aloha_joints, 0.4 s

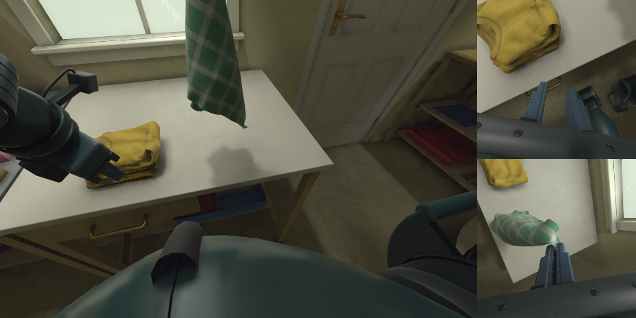R joints 134 15 -80 61 -80 105 -41, 497 -77 1295, 49 9 -87, 87 -1 49, 2. L joints 88 50 -68 136 84 -103 42, 365 165 959, 34 -1 -94, -61 -76 -21, 28. Torso joints 299. Base. Head -14 48. Camera 105 -19 1225, 64 -16 -75, -24 -97 0
[1.535, 0.868, -1.193, 2.370, 1.460, -1.793, 0.737, 0.25, 2.344, 0.266, -1.402, 1.058, -1.397, 1.830, -0.714, 0.02, 0.299, 0.000, 0.000, 0.000, -0.241, 0.846]

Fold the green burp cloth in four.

[1.535, 0.870, -1.193, 2.372, 1.461, -1.793, 0.737, 0.25, 2.344, 0.266, -1.402, 1.059, -1.397, 1.831, -0.711, 0.02, 0.299, 0.106, -0.049, 0.004, -0.240, 0.846]
